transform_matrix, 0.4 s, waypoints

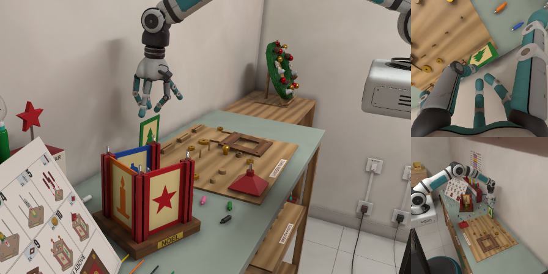R 752 92 198, 5 0 -100, 100 -1 5, 20, tips 0 -18 147, 108 -35 133, 10 15 147, -11 15 147, -113 -37 129. Base. Camera 155 1086 526, 36 -87 -34, -91 -40 6
matrix: 0.007 0.999 0.051 0.752 1.000 -0.007 0.000 0.092 0.000 0.051 -0.999 0.198; gripper: 0.020; thumb: 0.000 -0.018 0.147; index: 0.108 -0.035 0.133; middle: 0.010 0.015 0.147; ring: -0.011 0.015 0.147; little: -0.113 -0.037 0.129
base: 0.000 0.000 0.000

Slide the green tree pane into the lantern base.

matrix: 0.002 0.998 0.057 0.756 1.000 -0.001 -0.003 0.091 -0.003 0.057 -0.998 0.157; gripper: 0.021; index: 0.112 -0.036 0.129; little: -0.112 -0.036 0.129
